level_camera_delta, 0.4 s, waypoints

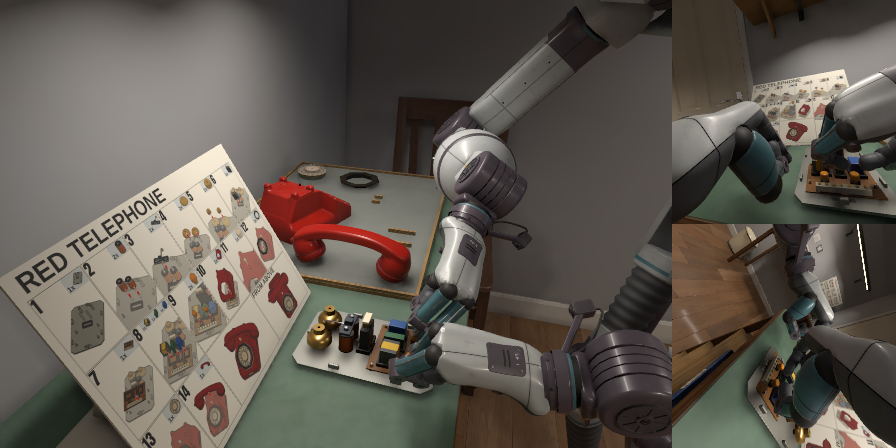R 119 460 581, -57 82 -4, -13 -13 -98, 5, tips 24 40 133, 26 76 135, 9 54 92. L 93 448 475, -58 70 43, 81 57 17, 0, tips 29 -54 100, 26 -59 153, 8 -54 93. Base. Camera 503, 0 44 90, 100 -1 0

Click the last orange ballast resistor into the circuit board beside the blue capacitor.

R500501500500498485495t500505500i501495500m500500500 L500500500t500498500i499499500m500500500 B500500500
